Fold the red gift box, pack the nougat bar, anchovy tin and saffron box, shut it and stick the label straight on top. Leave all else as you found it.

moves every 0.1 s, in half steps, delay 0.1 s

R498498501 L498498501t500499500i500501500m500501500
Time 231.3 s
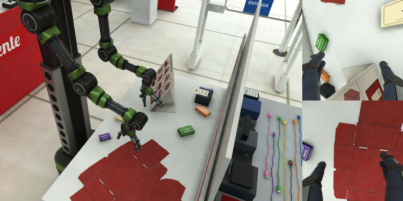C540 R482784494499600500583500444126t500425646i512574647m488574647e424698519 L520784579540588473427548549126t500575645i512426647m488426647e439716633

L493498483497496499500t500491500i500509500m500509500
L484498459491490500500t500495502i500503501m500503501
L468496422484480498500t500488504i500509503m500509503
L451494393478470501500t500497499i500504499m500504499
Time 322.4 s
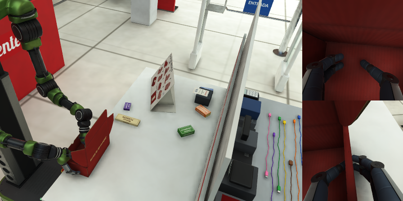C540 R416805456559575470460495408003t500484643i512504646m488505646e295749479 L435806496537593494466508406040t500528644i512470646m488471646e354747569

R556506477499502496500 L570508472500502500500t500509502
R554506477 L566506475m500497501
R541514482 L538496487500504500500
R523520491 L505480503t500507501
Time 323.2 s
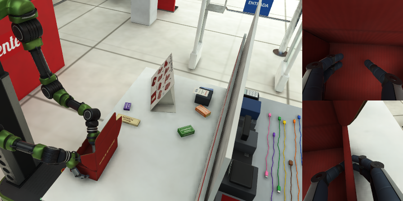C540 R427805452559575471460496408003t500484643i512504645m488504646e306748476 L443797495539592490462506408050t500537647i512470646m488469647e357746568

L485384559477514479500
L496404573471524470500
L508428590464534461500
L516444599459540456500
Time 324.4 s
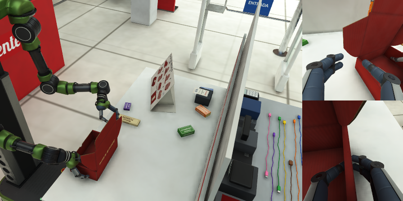C540 R427805452559575471460496409003t500484643i512504645m488505646e306748476 L461773531556532423419502442045t500531645i512470646m488470646e361746581

hold
L504500501
hold
hold
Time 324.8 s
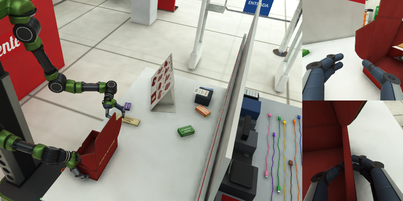C540 R427805452559575470460496409003t500484643i512504645m488504646e306748476 L465773534554526420416506445045t500531645i512470646m488470646e364745582

L522500470500496502500
L539502444500492502500
L530506417
L504510407
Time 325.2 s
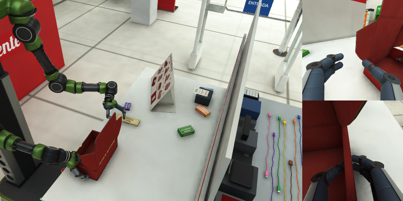C540 R427805452559575470460496409003t500484643i512504645m488505646e306748476 L468773530556527421418505443045t500531645i512470646m488470646e367745580

L471510416501498504500
L447510436500502510500
L428504465502504516500
L416500484503508524500
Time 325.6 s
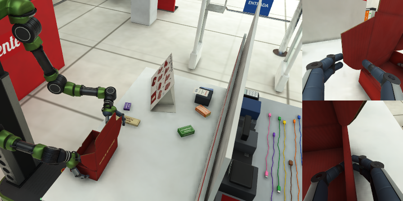C540 R427805452559575471460496409003t500484643i512504645m488505646e306748476 L464774517556529422418503443045t500531645i512470646m488470646e362746578

L411494485503510530500
L412492475504512534500m500504500
L421492452504512534500
L436492433503510532500m500508499
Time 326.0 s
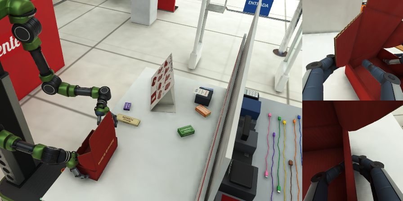C540 R427805452559575471460496408003t500484643i512504645m488504646e306748476 L451774515547538420416491447047t500531645i512469647m488465647e354748578

L457494418501508524500
L479498408i500502500m500506499
L504500409m500502500
L523500413i500505500m500499500
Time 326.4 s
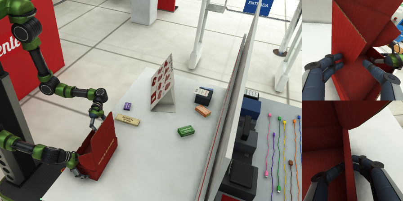C540 R427805452559575471460496408003t500484643i512504645m488504646e306748476 L444773502539544419416481449045t500531645i512466647m488472646e354747576

L543500429i500505500m500498501
L551500445i500504500m500498500
L542500466i500503500
Li500501500m500499500
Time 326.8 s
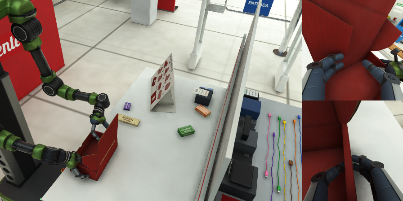C540 R427805452559575471460496409003t500484643i512504645m488504646e306748476 L450773491538544419416480450043t500531645i512472646m488471647e363746572

hold
L498498500i500498500
L466496512i500497501
L432492526500500502500
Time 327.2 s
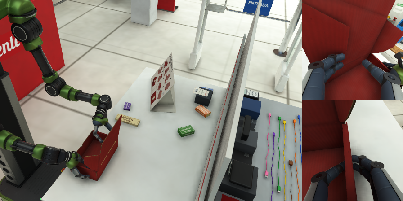C540 R427805451559575470459496409003t500484643i512504645m488504646e306748476 L451773490538544419416481450043t500531645i512473646m488470647e363746572

L408492535503498503500i500496501
L408496535507494505500
L434508527519480512500
L467520516532464522500
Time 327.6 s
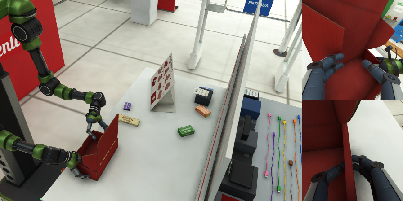C540 R427805452559575470459496409003t500484643i512504645m488504646e306748476 L438772496539547421417480448044t500531645i512470647m488470647e348748577

L492530508542452530500
L505536503549448534500i500500499
L511538504549446534500
L515540501549446534500
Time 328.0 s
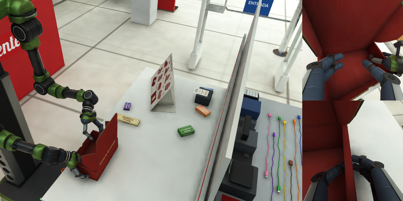C540 R427805452559575470459496409003t500484643i512504645m488504646e306748476 L436777498546569444435483426045t500531645i512470647m488470647e345748578

L518552496546450531500
L520566489543460525500
L523588483538470522500
L524602478535480517500
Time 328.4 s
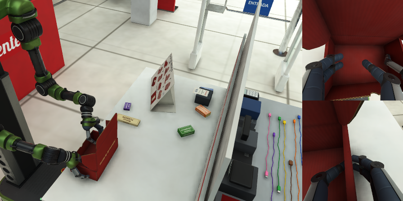C540 R428805452559575470459496409003t500484643i512504645m488504646e306748476 L439786498544587476459496409045t500531645i512470646m488470647e351748573

L522602481528488514500
L517594484521492510500
L510578490
L505562495505498503500
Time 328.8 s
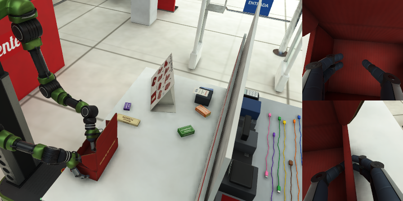C540 R428805451559575470459496409003t500484643i512504645m488504646e306748476 L442802495538592492466507406045t500531645i512470646m488470647e358746566

L500540498
L500522500
hold
hold
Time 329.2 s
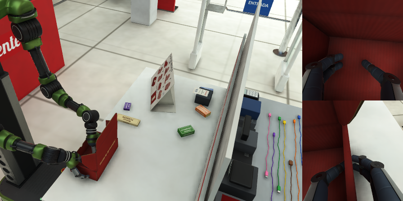C540 R427805452559575470459496409003t500484643i512504645m488504646e306748475 L443806495538592493466507406044t500530645i512470646m488469646e359746566

Lt500502501
hold
Rt500509497i500492496m500491496
Rt500500499i500499500m500499500 Lm500502501
Rt500499500i500501500m500501500 Lt500503502
Rt500497500i500503500m500503500
Rt500497500i500504499m500504499
R496520501t500491501i500513500m500513500 Lt500504502m500502501
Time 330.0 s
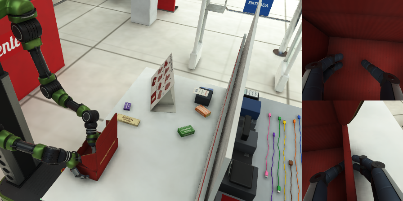C540 R427805452559575470459496409009t500481643i512507646m488507646e306748475 L443806494538592493466507406043t500530645i512470646m488469646e359746566

Rt500483502i500521501m500521500
Rt500485502i500520501m500520501 Lm500503501
Rt500492502 Lt500505501
Rt500500501
